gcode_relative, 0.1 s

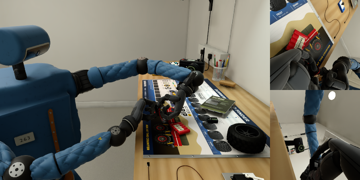R 452 401 964, 33 91 -26, -51 40 76, 10, tips 12 28 123, 25 65 125, 6 45 63, -14 42 57. L 465 396 971, -60 -79 -12, -50 26 82, 6, tips 17 -31 108, 25 -61 109, 6 -44 74, -13 -40 67. Camera 907 -133 1333, -69 63 -37, 68 73 -3

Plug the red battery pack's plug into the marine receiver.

T1 G91 G1 X0.0 Y0.0 Z0.0 A0.0 B0.0 C0.0 S0.0
T2 G91 G1 X0.0 Y0.0 Z0.0 A0.0 B0.0 C0.0 S5.5
